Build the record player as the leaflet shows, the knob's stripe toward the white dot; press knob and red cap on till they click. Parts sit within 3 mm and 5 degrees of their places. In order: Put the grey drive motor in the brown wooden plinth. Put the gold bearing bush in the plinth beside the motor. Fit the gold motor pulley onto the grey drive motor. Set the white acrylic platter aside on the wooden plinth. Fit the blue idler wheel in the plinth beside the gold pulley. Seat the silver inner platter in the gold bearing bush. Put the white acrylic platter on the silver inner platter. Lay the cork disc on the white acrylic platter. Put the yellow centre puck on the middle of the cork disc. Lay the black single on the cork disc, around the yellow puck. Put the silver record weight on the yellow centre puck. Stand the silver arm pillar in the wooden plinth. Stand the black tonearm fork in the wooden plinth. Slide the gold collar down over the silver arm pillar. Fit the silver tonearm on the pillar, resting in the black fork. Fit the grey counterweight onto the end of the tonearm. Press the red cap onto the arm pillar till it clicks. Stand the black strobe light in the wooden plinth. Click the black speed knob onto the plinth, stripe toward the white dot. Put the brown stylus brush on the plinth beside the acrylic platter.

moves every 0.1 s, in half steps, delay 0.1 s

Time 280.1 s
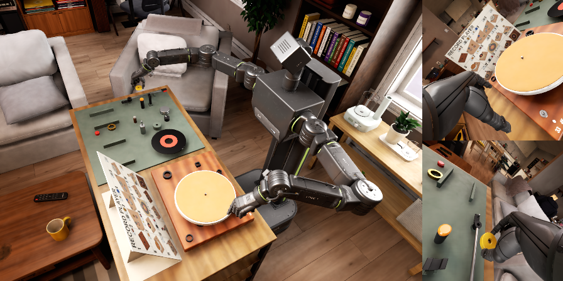C546 R410740581500600500400500496020t513517604i512561605m505538552r491535547l482535543e507691593 L541720377500600500599500515053t513506604i513417606m505463563r492466556l482467550e638688377

hold
hold
hold
R502498500
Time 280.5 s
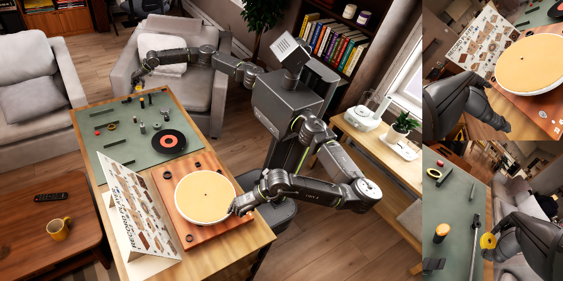C546 R410740581500600500400500496020t513517604i512561605m505538552r491535547l482535543e507691594 L541720377500600500599500515053t513506604i513417606m505463563r492466556l482467550e638688377

hold
hold
hold
R509480490 L508482492
R516466475500498500500 L513468478
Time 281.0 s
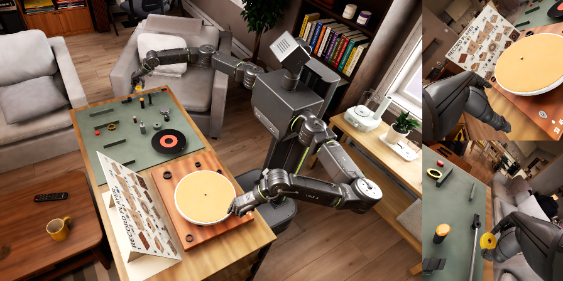C546 R410740581500600500400500496020t513517604i512561605m505538552r491535547l482535543e507691594 L541720378500600500599500515053t513506604i513417606m505463563r492466556l482467550e638688377

R533464446500490500500 L529466451
R550472417500482500500 L546478422
R563484393500476500500 L558488398
R571488379500474500500 L564494387
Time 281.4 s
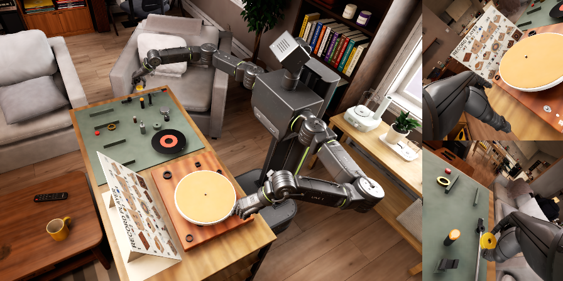C546 R412736576500600500400500493020t513517604i512561605m505538552r491535547l482535543e509690596 L543716373500600500599500515053t513506604i513417606m505463563r492466556l482467550e640687378

R574492373498474500500 L564500389
R576492372498474500500 L558506398
R576494372498474498500 L543520426
R576492372498472498500 L527532455
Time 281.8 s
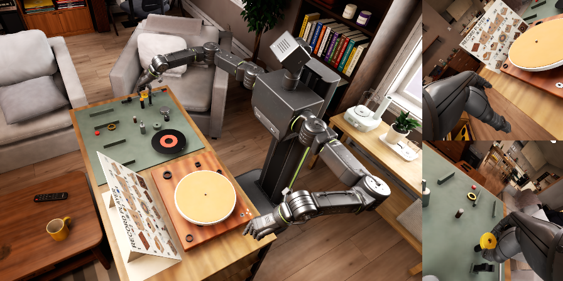C546 R425734554499600501403500478020t513517604i512561605m505538552r491535547l482535543e512690599 L554716353500600500599500515053t513506604i513417606m505463563r492466556l482467550e645687380

R574494371498472498500 L515530481
R574494371498472500500e478494479 Le506502501
R576494372498474500500
R576492372498474500500 L502500500
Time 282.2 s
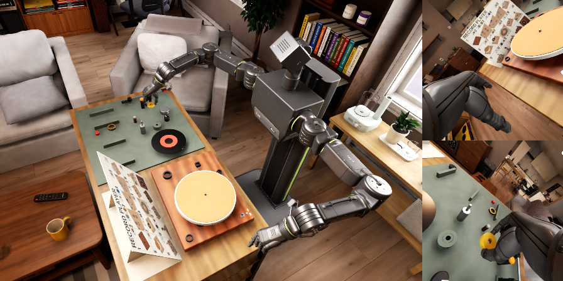C546 R435733536500600501406500465020t513517604i512561605m505538552r491535547l482535543e510690597 L557720348500600500599500515053t513506604i513417606m505463563r492466556l482467550e647687380

R576492374498474498500
R574494373500472498500
R574494373500472500500
R574494373500474500500
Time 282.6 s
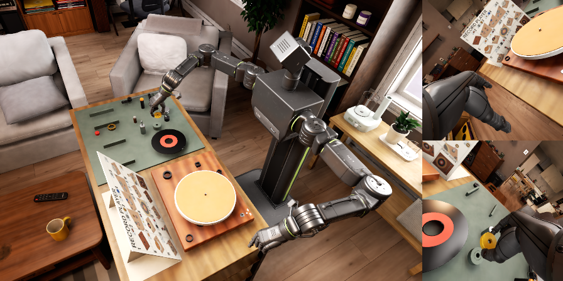C546 R448732513500600500413500450020t513517604i512561605m505538552r491535547l482535543e505689591 L557720347500600500599500515053t513506604i513417606m505463563r492466556l482467550e647687380

R576492374498474500500e453496428
R576492374498474500500e455494420 L502498502
R576492374498474500500e456492414
R573492375498474500500e458496406
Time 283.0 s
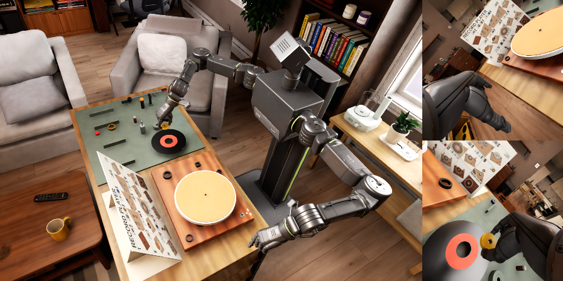C546 R460731492500600501422500438020t513517604i512561605m505538552r491535547l482535543e497689580 L557720347500600500599500515053t513506604i513417606m505463563r492466556l482467550e647687380

R573492375498474500500e463496401
R573494375500474500500e466498396
R573492375500474500500e472498389
R576492374498474500500e479496386
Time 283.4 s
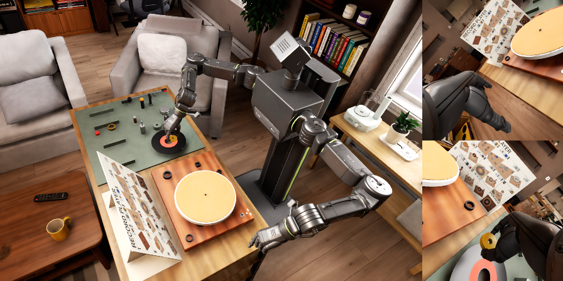C546 R472730471500600500431500427020t513517604i512561605m505538552r491535547l482535543e491688564 L557720347500600500599500515053t513506604i513417606m505463563r492466556l482467550e647687380

R575492376498474500500
R575494376498474500500
R573492375498474500500
R573492375498474500500
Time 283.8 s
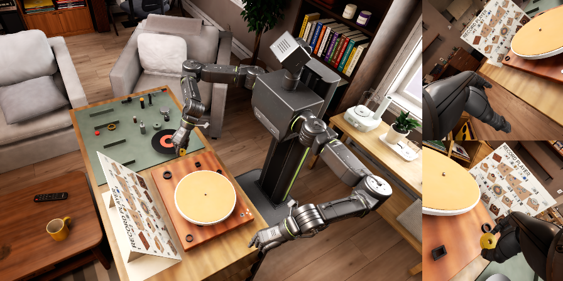C546 R484729450500600501443500418020t513517604i512561605m505538552r491535547l482535543e488687545 L557720347500600500599500515053t513506604i513417606m505463563r492466556l482467550e647687381

R573492375498474500500e518496377
R573492375498474502500e526494377
R573492377498474502500e534496376
R573492379498474502500e543498381 Le498502500
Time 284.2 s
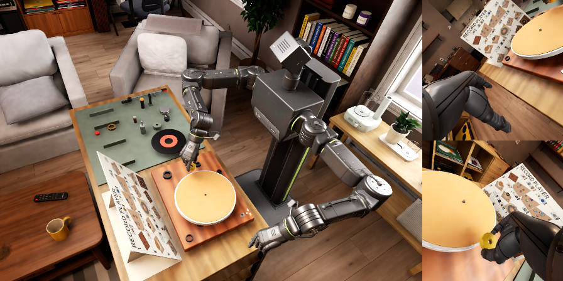C546 R495728429500600501455501411020t513517604i512561605m505538552r491535547l482535543e490687525 L557720347500600500599500515053t513506604i513417606m505463563r492466556l482467550e647687380

R567494386498474502500e548500388
R560500399498476502500
R543516426
R527530455t500512498r500501500
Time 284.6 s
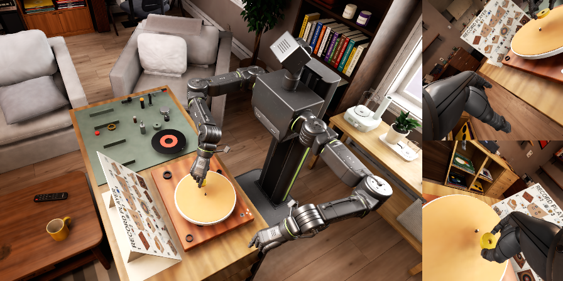C546 R507728410500600501469501405020t513517604i512561605m505538552r491535547l482535543e497687506 L557720347500600500599500515053t513506604i513417606m505463563r492466556l482467550e647687381

R513530480
R503518495498498500500
hold
hold
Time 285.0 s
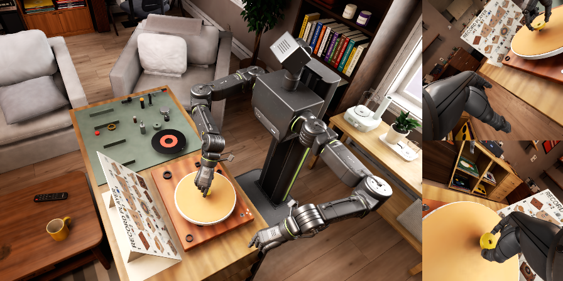C546 R510732404500600500472500404020t512517604i512561605m505538552r491536547l482535543e500689501 L557720347500600500599500515053t513506604i513417606m505463563r492466556l482467550e647687380

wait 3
R501498504
R501498506 L499496506
R498498508
hold
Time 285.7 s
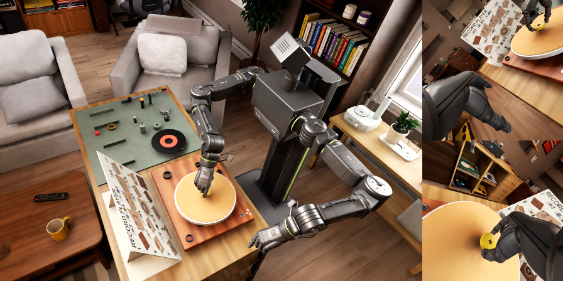C546 R510732404500600500473500404020t512517604i512561605m505538552r491536547l482535543e500690501 L557720347500600500599500515053t513506604i513417606m505463563r492466556l482467550e647687380

hold
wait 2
R503500503
R504502501
R504506501
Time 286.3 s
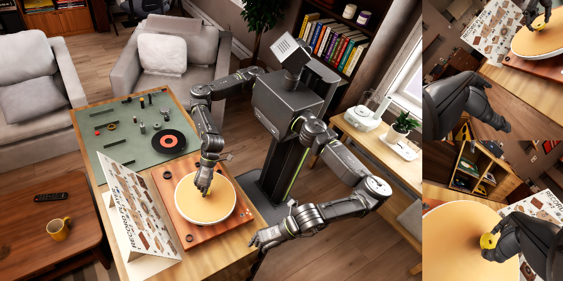C546 R510732405500600500473500404020t512517604i512561605m505538552r491536547l482535543e500690501 L557720348500600500599500515053t513506604i513417606m505463563r492466556l482467550e647687380

R504508501
R502510502
R501512504
R501512504
